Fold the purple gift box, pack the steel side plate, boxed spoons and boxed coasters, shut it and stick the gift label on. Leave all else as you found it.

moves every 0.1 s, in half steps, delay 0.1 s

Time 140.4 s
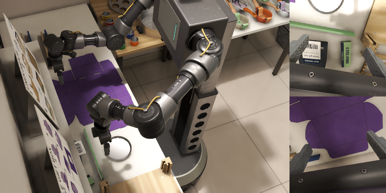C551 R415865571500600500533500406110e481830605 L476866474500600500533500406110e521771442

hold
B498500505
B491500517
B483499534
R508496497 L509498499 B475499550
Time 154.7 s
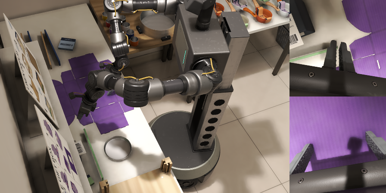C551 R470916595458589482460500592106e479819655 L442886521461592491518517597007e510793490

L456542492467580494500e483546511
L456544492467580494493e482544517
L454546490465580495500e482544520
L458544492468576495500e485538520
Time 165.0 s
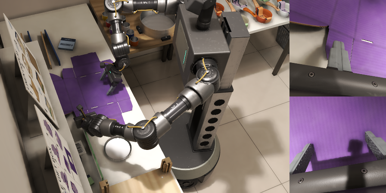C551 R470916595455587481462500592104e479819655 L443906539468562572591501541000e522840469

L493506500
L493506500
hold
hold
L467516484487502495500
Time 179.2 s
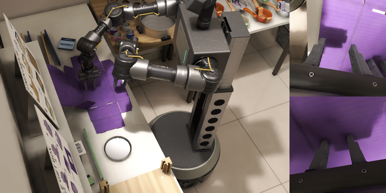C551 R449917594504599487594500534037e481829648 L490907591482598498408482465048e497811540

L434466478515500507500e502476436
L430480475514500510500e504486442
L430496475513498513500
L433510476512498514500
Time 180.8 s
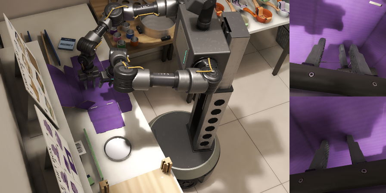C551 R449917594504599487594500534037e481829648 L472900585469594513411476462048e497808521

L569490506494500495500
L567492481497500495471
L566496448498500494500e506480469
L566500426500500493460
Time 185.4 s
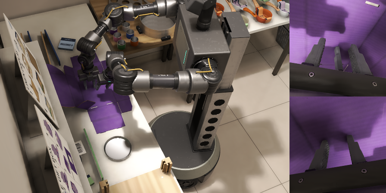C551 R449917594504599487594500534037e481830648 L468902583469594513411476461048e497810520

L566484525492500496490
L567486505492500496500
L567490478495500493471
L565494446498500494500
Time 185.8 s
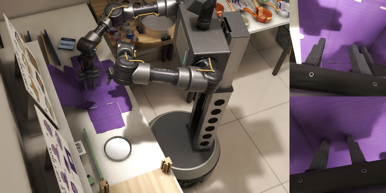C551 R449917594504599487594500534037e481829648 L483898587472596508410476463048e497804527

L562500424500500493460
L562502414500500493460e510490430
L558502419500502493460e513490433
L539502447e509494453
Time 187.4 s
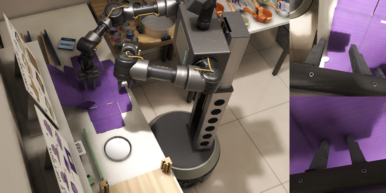C551 R449917594504599487594500534037e481829648 L496914591486599494407485466048e497815544

L472488490502500503500
L473466489504500502500
L468450488508500502500
L457442486512500504500
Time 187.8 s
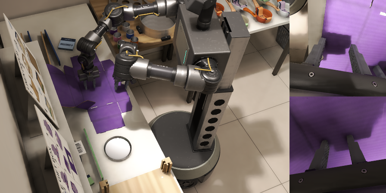C551 R449917594504599487594500534037e481829648 L492913592484598495408483466048e497814544

L443446481516500506500
L431456474517500508500
L425476472517500510500e503484433
L423492473516498513500
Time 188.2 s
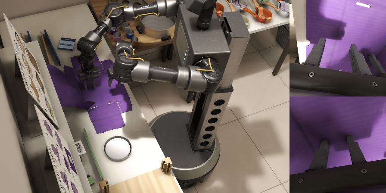C551 R449917594504599487594500534037e481829648 L482902588480598504408482464048e497807531

L424514474515498514500
L430528475512498511500
L445536480507498507500
L461534485
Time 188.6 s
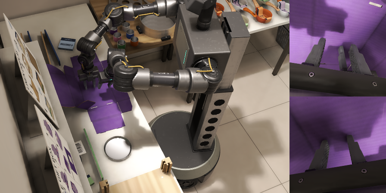C551 R449917594504599487594500534037e481829648 L468902583471595514410478462048e497810520

L473532492501500502500
L482526495
L504498502
L528466512499500498500
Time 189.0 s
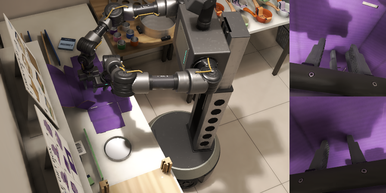C551 R449917594504599487594500534037e481829648 L463908581469594515411477461048e497815518

L548456520493500497500e501452526
L559466525491500497500e500456539
L564478526489500495500e500464546
L566484522492500496490
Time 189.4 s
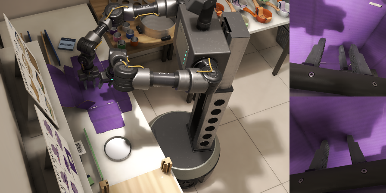C551 R449917594504599487594500534037e481829648 L472901585470595512411476462048e497808522

L567488503494500495500
L566488479497500495471
L563494447498500494500
L563500425500502493470
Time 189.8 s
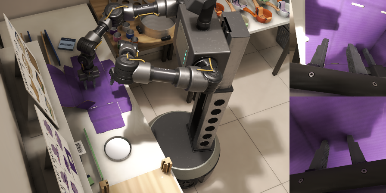C551 R449917594504599487594500534037e481829648 L487897586472596508410477463030e498803527

L562502414499502491500e511486427
L560502418499502491500e513488433
L538502445500500493500e511492456
hold
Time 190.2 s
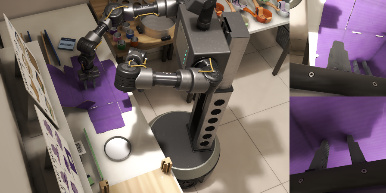C551 R449917594504599488594500534037e481829648 L500896570476597508409480464000e500801514

hold
hold
hold
L487528545492500491530
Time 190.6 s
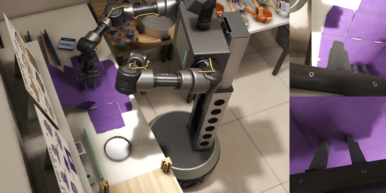C551 R449917594504599487594500534037e481829648 L502896567477597508409482463000e500800511

L477552591485500481540
L473568616483502478540
L470566608486500483540
L469568589492500488530
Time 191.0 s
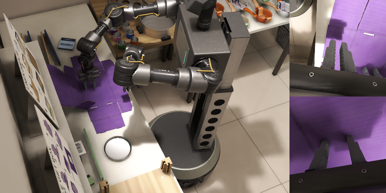C551 R449917594504599487594500534037e481829648 L499904582487599500407487465018e497807530

L466564571498500494500e505548581
L474544544
hold
L494506502
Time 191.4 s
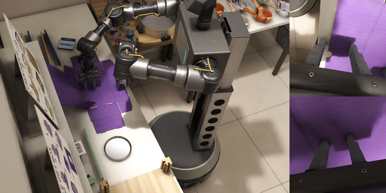C551 R449917594504599487594500534037e481829648 L495915597492600496407491465048e498816547

hold
L494504499502500499500
hold
L494502499
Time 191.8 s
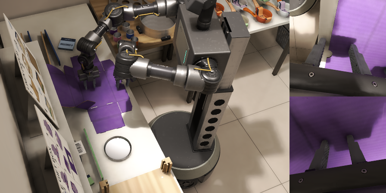C551 R449917594504599487594500534037e481829648 L495916597492600497407491465048e498816547

L493506500
L488512501
L486516500
L484510499
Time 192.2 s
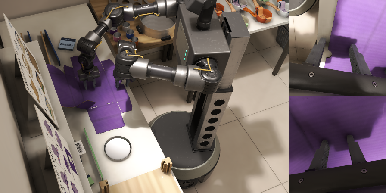C551 R449917594504599487594500534037e481829648 L494917597492600497407491465048e498817547

L485506496
L484504494
L485504496
hold
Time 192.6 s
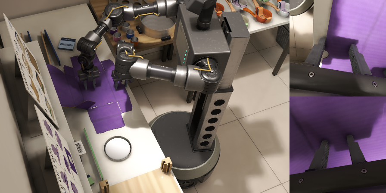C551 R449917594504599487594500534037e481829648 L492917597492600497406492466048e498818546

hold
L488490496
L485476496
L479460495
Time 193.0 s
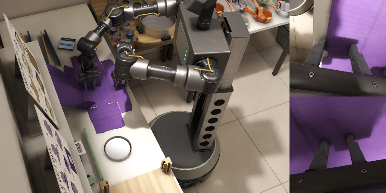C551 R449917594504599487594500534037e481829648 L492916597493600497406492466049e498818546

L478458493
L492478496499500506500
L516508501497500507500
L516516506
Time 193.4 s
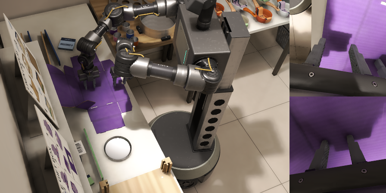C551 R449917594504599487594500534037e481829648 L491910596491600497407490466048e498812545

hold
L496504501
hold
hold
hold
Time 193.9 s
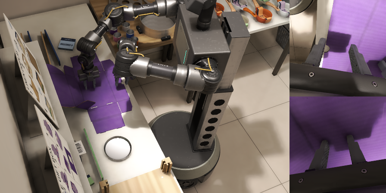C551 R449917594504599487594500534037e481829648 L493911597489599496407488466048e498813547

L499522498502500496500
L502540496503500493500
L499542496
L496528498e499512503
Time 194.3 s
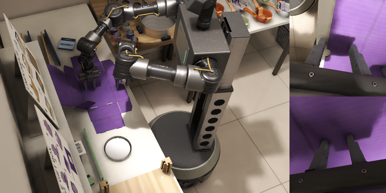C551 R449917594504599487594500534037e481829648 L494916596491600497407491465048e498816546

L493514500
L494508499
hold
hold
L492506498
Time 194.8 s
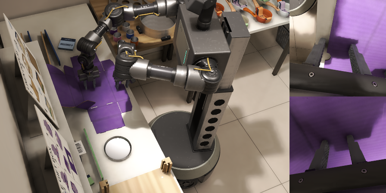C551 R449917594504599487594500534037e481829648 L494918596492600497407491465048e498818546

L489504498
L485504496
L481504494
L484502494
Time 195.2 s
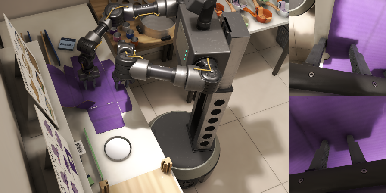C551 R449917594504599487594500534037e481829648 L493918596492600497407492465048e498818546

L488500496
L489498498
L489494498
hold
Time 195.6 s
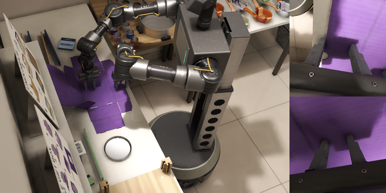C551 R449917594504599487594500534037e481829648 L493917596492600497406492466048e497818545

hold
hold
L488500496
L486498497
L485494496
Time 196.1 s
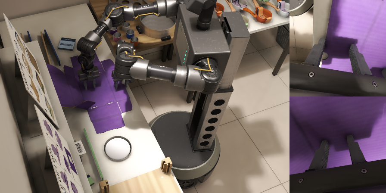C551 R449917594504599487594500534037e481829648 L493916596492600497406492466049e497817545

L485488496
L484484494
L482484495
L484490494
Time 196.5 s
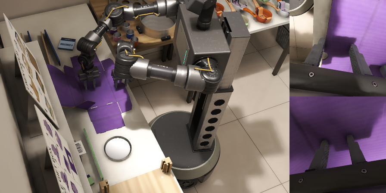C551 R449917594504599487594500534037e481829648 L492914596493600497406492466049e497815545

L485496496
hold
hold
L482490495
L478482493
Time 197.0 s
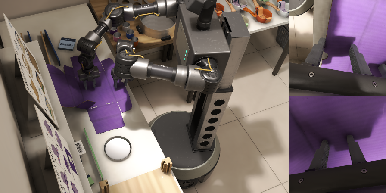C551 R449917594504599487594500534037e481829648 L492913595493600497406492466049e497814544

L474474491
L474476491499500503500
L491492497499500506500
L519512506497500507500
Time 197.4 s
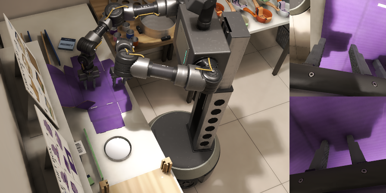C551 R449917594504599487594500534037e481829648 L489908594492600497406491466048e497811543

L529528507497500507500
L523534501497500507500
L511526498
hold
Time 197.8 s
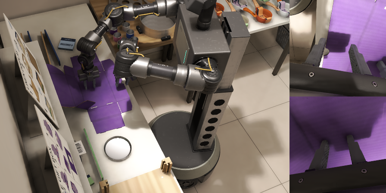C551 R449917594504599487594500534037e481829648 L494912595487599496407486466048e498813546

hold
L496518491498500504500
L496530483495500511500e502510513
L493528486
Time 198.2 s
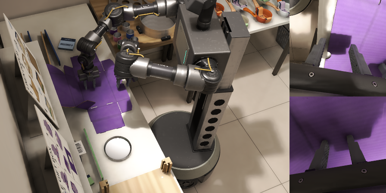C551 R449917594504599487594500534037e481829648 L495914595485599495407484466048e498815546

L487514492498500504500
L484506494
L481504494
L481496494
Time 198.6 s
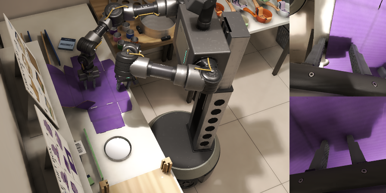C551 R449917594504599487594500534037e481829648 L494917593481598493408480467048e498816548

L485488496
L482476495
L478466493501500502500
L472458490505500504500
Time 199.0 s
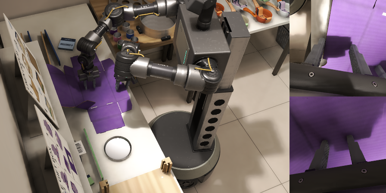C551 R449917594504599487594500534037e481829648 L493914592482598493408481467049e498814546

L462454487508498504500
L453452484511498505500
L443456481512498507500
L434466478515500507500
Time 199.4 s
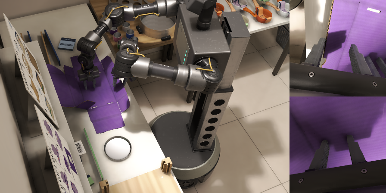C551 R449917594504599487594500534037e481829648 L489905591480598498408481465049e497807539

L427476475516500509500e502482436
L423492473516498509500
L422508471515498511500
L426526473512498511500
